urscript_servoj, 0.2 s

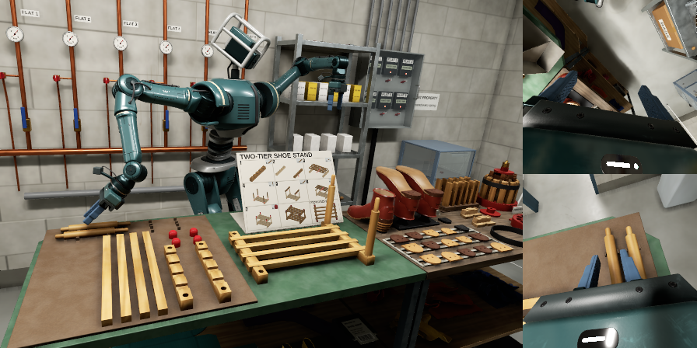R joints 57 114 -116 97 -134 58 140, 12 -732 77, -41 -58 -71, -82 58 0, 37. L joints -18 126 35 103 126 -93 31, 390 334 417, 0 0 -100, 0 100 0, 110. Torso joints 446. Base. Camera 1024 -1352 578, -50 82 -28, 84 53 7
servoj([1.0019, 1.9860, -2.0289, 1.6998, -2.3379, 1.0128, 2.4520]) # right
rq_move(170) # right
servoj([-0.3124, 2.1981, 0.6041, 1.8025, 2.1974, -1.6216, 0.5381]) # left
rq_move(0) # left
set_torso([0.446])
set_base([0.000, 0.000, 0.0000])

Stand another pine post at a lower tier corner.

servoj([1.0051, 1.9592, -2.0567, 1.6789, -2.3419, 0.9956, 2.4754]) # right
servoj([-0.3134, 2.1997, 0.6047, 1.8018, 2.1981, -1.6213, 0.5385]) # left
set_base([0.000, 0.000, 0.0001])
